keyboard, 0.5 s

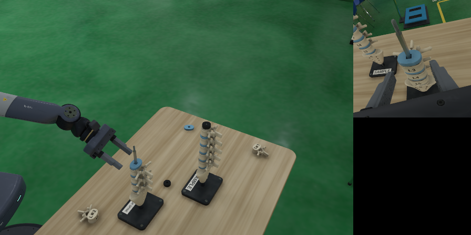R -179 828 801, 78 54 -30, -35 -1 -94, 61. Base. Camera 1089, 0 63 77, 100 0 0

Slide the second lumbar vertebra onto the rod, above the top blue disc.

> a28 f35 s7 k1 q19 z40
